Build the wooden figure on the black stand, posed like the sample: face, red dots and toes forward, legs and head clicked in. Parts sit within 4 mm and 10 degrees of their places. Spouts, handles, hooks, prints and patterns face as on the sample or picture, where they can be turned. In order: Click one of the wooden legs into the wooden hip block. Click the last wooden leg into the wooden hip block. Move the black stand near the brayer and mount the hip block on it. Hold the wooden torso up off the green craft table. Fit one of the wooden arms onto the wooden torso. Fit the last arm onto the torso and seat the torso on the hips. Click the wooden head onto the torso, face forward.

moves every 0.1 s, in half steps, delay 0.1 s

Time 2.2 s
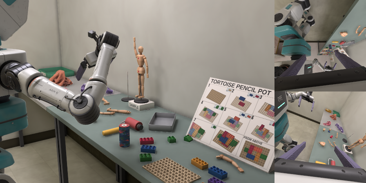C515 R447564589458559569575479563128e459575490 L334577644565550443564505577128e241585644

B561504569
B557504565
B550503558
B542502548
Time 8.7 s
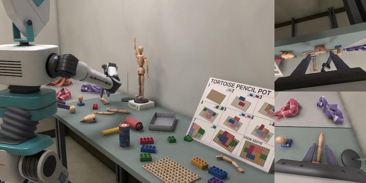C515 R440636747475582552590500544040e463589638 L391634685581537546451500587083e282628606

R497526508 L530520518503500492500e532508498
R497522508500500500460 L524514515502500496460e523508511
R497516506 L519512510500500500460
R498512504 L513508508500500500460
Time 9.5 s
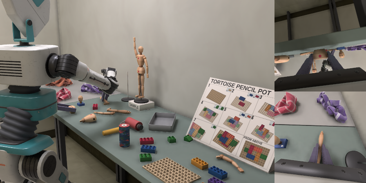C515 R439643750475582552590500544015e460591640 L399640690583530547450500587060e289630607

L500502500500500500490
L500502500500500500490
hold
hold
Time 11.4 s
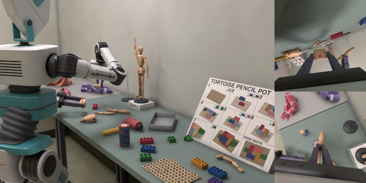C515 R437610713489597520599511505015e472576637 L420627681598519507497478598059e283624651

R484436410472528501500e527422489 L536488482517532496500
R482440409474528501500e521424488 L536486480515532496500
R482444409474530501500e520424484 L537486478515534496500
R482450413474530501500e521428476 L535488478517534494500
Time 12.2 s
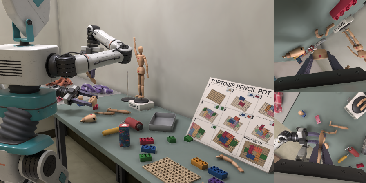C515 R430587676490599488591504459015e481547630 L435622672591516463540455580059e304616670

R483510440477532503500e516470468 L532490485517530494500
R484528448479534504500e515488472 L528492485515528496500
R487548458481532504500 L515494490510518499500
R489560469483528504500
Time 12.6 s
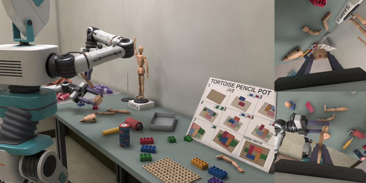C515 R426589662484596476578497437015e485541623 L442620669581518444555444562059e319611674

R499556488489518505500
R512544503496508502500
R511526507 L500500500498500498500
hold
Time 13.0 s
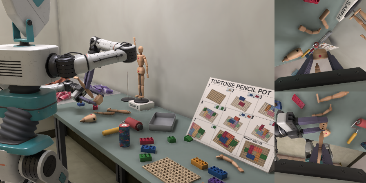C515 R426601659478593470568493427015e487547620 L443620668579519442557443559059e321610675

L500500500
hold
hold
hold
R504502502500500502500
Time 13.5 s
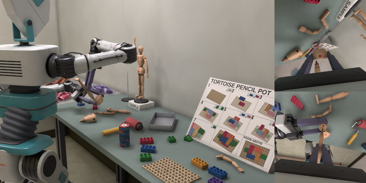C515 R426602659478593471568493427015e487547620 L443620668580518442556443560059e321610675

R510504503500498502500
R510506503
R506508505
R504508504
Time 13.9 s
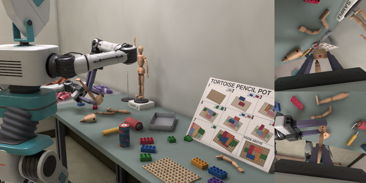C515 R428603660477593470569494427015e488548620 L443620668580518442556443560059e321610675

R504508504
hold
hold
R500500500
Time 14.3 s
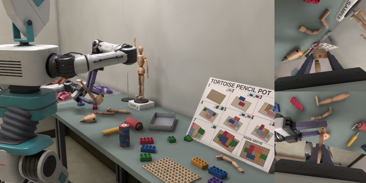C515 R428604660477593470569493427015e488548620 L443620668580518442556443560059e321610675

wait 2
R502504502 L500498500
R506508503 L498496498
R506510505 L496492498
R507512505 L494488495
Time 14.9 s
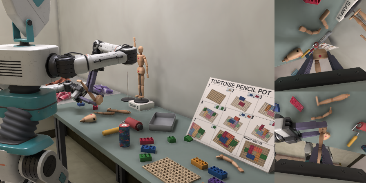C515 R429605661477592470569494428015e488549620 L442620668580519443556443560059e321610675

R509514505 L495482493
R511516505 L495478489
hold
L495478487
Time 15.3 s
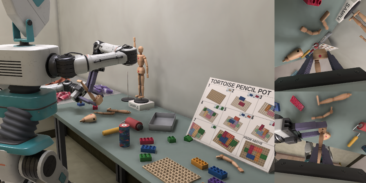C515 R429605661475592469569495428015e488549620 L442620669580520444556443560059e319610675

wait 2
R509510505 L499484490
R506504503 L501488492
R502500500 L503492494
R500496498 L502498498
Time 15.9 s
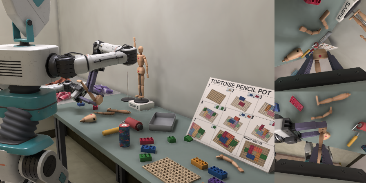C515 R429605661476592469569494428015e488549620 L442620668580519443556443560059e320610675

R498496500
R498496500
hold
hold
R500500500500500500512
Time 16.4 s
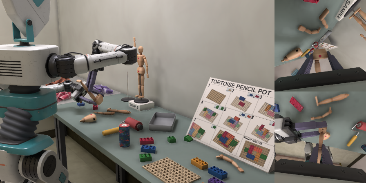C515 R429605660477593470568493427015e488549620 L443619668580518442556442560059e321610675

R502502502
R502502502
hold
hold
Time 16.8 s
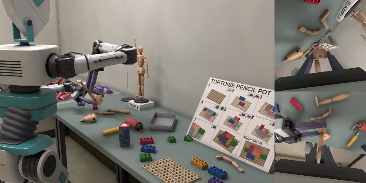C515 R429605661477593470568493427027e488549620 L443620668580518442556443560059e321610675

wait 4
L500498498
hold
hold
hold
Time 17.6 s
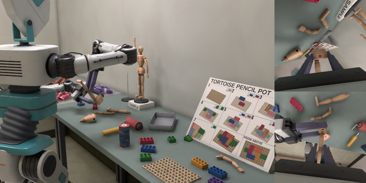C515 R429605661477593470568493427027e488549620 L443619668580518442556443560059e321610675

R507478507
R517458514500502500503
R530458518503512494500
R542470519505524489500 L498498502502502500500
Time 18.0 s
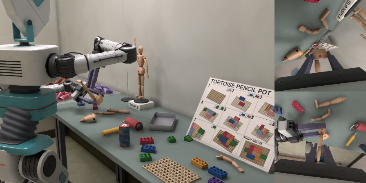C515 R431599663477593471567493426027e487547620 L443619668580518442556443560059e321610675

R550482518506532485500 L487490505510510499500
R550490518504534482500 L477484511521518496500
R548500520504532482500 L472482515525522497500
R544506521504532482500 L470482515525524497500
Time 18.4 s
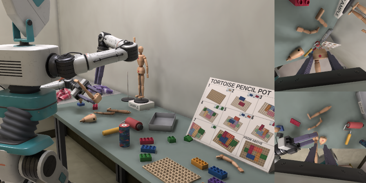C515 R441596666482596478549490414030e489544616 L440618669576522438559437551059e321607678

R542514521504532482500 L472480515525524497500
R540520521506532483500 L472480515523524497500
R536528522506532485500e503496492 L472482515523524497500
R534534522504532484500 L472482515525524495500
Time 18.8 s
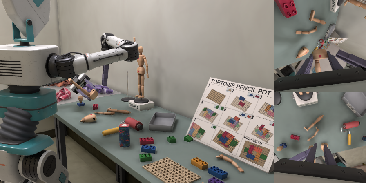C515 R451599671491599486522488403030e490543614 L433613673563533430565428524059e324599684

R534540524504534482500 L472482515525524495500
R531546526504532482500 L472482517525524497500
R527550525504532482500 L472482517525524497500
R525556525504532482500 L470482517525524497500
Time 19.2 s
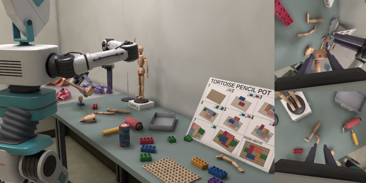C515 R458607676499599489499489401030e489544615 L427609676553544427565424501059e327590688

R527560527506532483500 L472482519523524497500
R527562529506532483500 L474484517521522496500
R525562529504532482500 L485490510512512497500
R523560527504530482500
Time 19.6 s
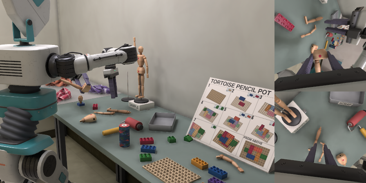C515 R464622683512599491470495405030e488548620 L421605680540556428560424474059e330581691

R518554518504520486500 L500500500500500500500
R513544512503510492500
R506526503
R500508500500502500500
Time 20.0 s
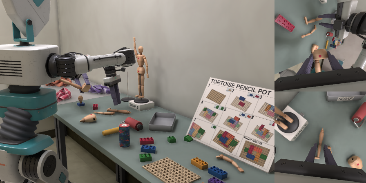C515 R468633687519598491457500410030e485552625 L420605680540556428560424474059e330580691

R500500500
hold
R500502500
R502514498
R504526498
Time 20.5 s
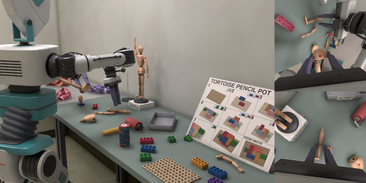C515 R468633687519598491456500410030e485553625 L420605680540556428560424474059e330580691

R504532498
R504534498
R502530496
R502524498502500500470e500500502
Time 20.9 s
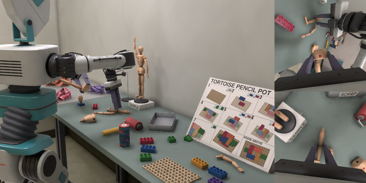C515 R469640686519598491456500410030e485556625 L420605680540556428560424474059e330580691

R502518498
R502512500
hold
hold
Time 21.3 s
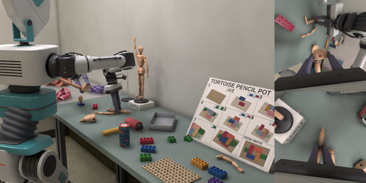C515 R469644686519598491456500410016e485556626 L420605680540556428560424474059e330580691

hold
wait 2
R500482496
R497458492500498502500
R489440477501492510500
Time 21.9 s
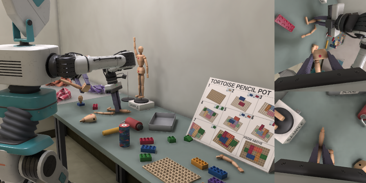C515 R469641685518598492457500410016e485556625 L420605680540556428560424474059e330581691

R478434459502484518500
R467432450503480523500
R456432445505480523500
R444434443507480523500
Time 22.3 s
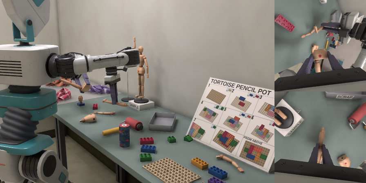C515 R465629678508600495466498406016e491551614 L420605680540556428559424474059e330581691

R436438446509480523500
R429442452512480521500
R422446457514480522500
R415448464514480520500
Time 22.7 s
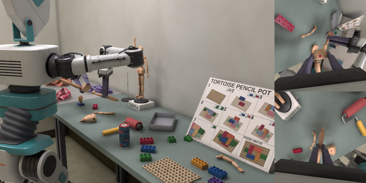C515 R451615666492600504481502402016e495549599 L420605680540556428559424474059e330581691

R411450472516482520500
R408454479518482518500
R405454489520480516500e498484500
R403456501520480516500
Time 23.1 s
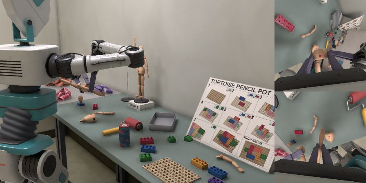C515 R429603659476596516496515401016e496548594 L420605680540556428560424474059e330580691

R404456511522480515500
R407456526525480513500
R411458536525480513500
R423464542521482510500
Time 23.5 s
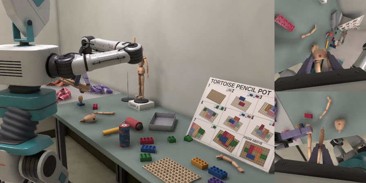C515 R409593663464589527509533406016e494544600 L420605680540556428560424474059e330581691

R441470544519486508500
R473486539515490506500
R505502531
R512508515502498502500
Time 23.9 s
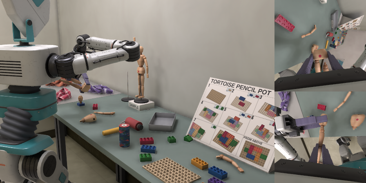C515 R399588672456583534516544412016e491543610 L420605680540556428560424474059e330581691

R506504505502500500500
hold
hold
R508498499496498500500
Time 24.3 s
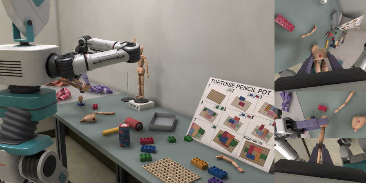C515 R400589673456583535516545412016e492544609 L420605680540556428560424474059e330581691

R513498495494498501500
R510500497
R506502501
R504504502e500494496
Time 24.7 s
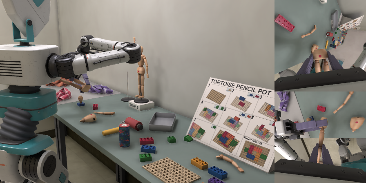C515 R402589673455583532516543411016e492545608 L420605680540556428560424474059e330581691

R506504503
R508502503
R508504503
R506504503
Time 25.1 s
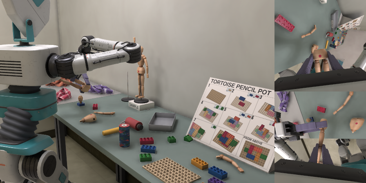C515 R403590673455583532517543411016e493544607 L420605680540556428560424474059e330581691

hold
hold
hold
R504502502 L498498500
R508504503 L496496498
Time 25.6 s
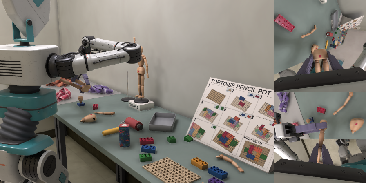C515 R404590674455583532516543411016e493545606 L420605680540556428560424474059e330581691

R509506505 L493496495
R511508505500500498500 L491492495
R515510508 L487490492
R519510508 L487488490
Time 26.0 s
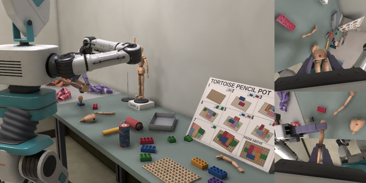C515 R404591674454583532517543412016e493546606 L420605680541557429561425475059e329581691

hold
hold
R515508508 L493490493
R509506505 L499494494
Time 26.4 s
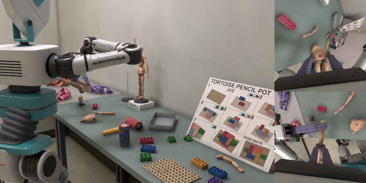C515 R404591674453582531518544412016e493546605 L420605681541558429562425475059e328581692

R504502502 L500496496
R500498500 L500498500
R498498500 L500498500
hold
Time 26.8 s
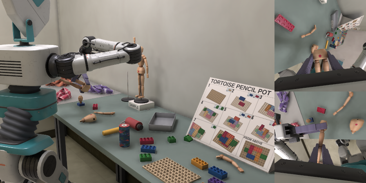C515 R404590674455583532517543411016e493545606 L420605680540556428560424474059e329581691

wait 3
R498500498 L500502502
hold
hold
R498498498
hold
R498498498500500500512
R500500498
R502500498
L500500500
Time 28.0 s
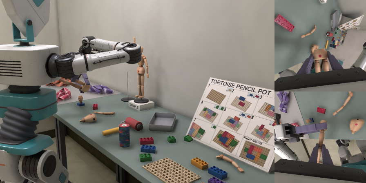C515 R404591674456584532516543411016e493545606 L420605680540556428559424474059e329581691

R502500500
hold
hold
hold
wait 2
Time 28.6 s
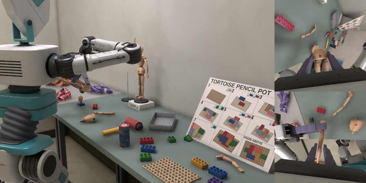C515 R404591674456584532517543411028e493545606 L420605680540556428560424474059e330581691

R511480493
R527460491500498498500
R549458512505492489500
R564466537509486477500
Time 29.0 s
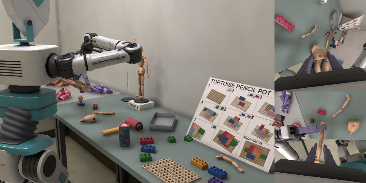C515 R409585673456584532519543412028e494544603 L420605680540556428559424474059e330581691

R572476556511482471500
R577484565512482467500
R579492567512484467500
R578498571512484467500e489484523
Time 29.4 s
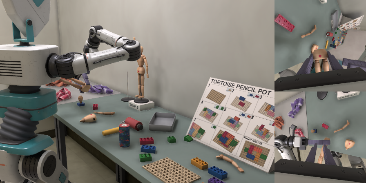C515 R425580685471589534540544419028e492541607 L420605680540556428560424474059e330581691

R578506577514484467500
R576510579514486465500
R573518581512486465500
R573520585512486465500
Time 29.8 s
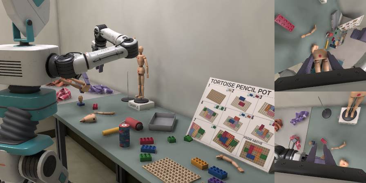C515 R442582702489591540559538429028e489539613 L420605680540556428560424474059e330581691

R570524588512488465500
R568526588514488465500
R566526590512486465500e480506536
R566524592512486465500e475502539
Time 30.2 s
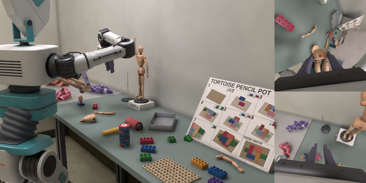C515 R455586719506589546573528438028e485540622 L420605680540556428560424474059e330581691

R562522592512488465500
R558520589512488465500
R555514585512488465500
R548512576510490469500
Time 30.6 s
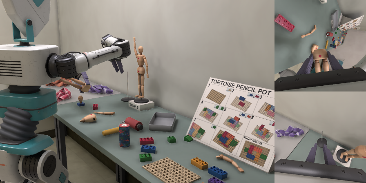C515 R471591741525580554585509448028e479542631 L420605680540556428560424474059e330581691

R534518558506494481500
R520528538505498491500
R510520519
hold
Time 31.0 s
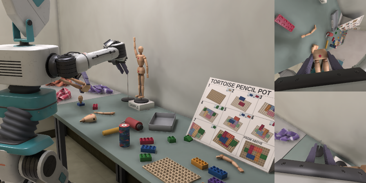C515 R478596751533575558587500451028e473545639 L420605680540556428560424474059e330581691

hold
hold
R505514511500498500500
R510530521
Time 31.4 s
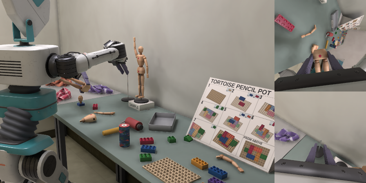C515 R478596752533574559587500451028e473546639 L420605680540556428559424474059e330581691

R513540526
R513540524
R512534521
R510528517500500500473
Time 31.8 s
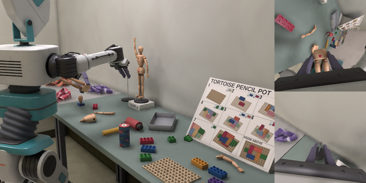C515 R481604757532574559588500452028e469550643 L420605680540556428560424474059e330581691

R509520513
R505514509
R501506506
hold
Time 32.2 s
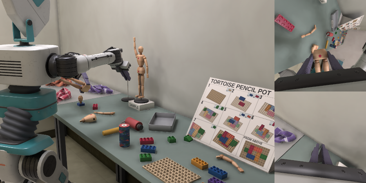C515 R483609760532575559588500452006e466553645 L420605680540556428560424474059e330581691

R500502500
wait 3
R498480500
R494460495500502500500
R480440484498506500500
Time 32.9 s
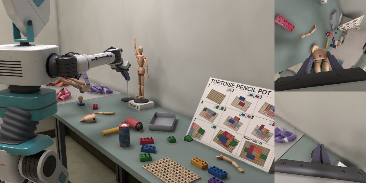C515 R482608760532575558588500452005e466553645 L420605680540556428560424474059e330581691

R459434467494510497500
R448436458492512497500
R445438453490514499500 L498500500
R443438451490514499500e486450498
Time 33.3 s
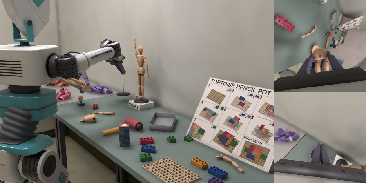C515 R473595752537578550584496445005e466545645 L420605680540556428560424474059e330581691

R443438453492514497500
R449444456492512497500
R454452461492512499500
R463460470494510499500
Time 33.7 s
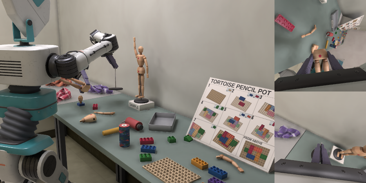C515 R462583742542581540578490438005e462536645 L420605680540556428559424474059e330581691

R472468477496506500500
R485480486
R494492495498502498500
hold
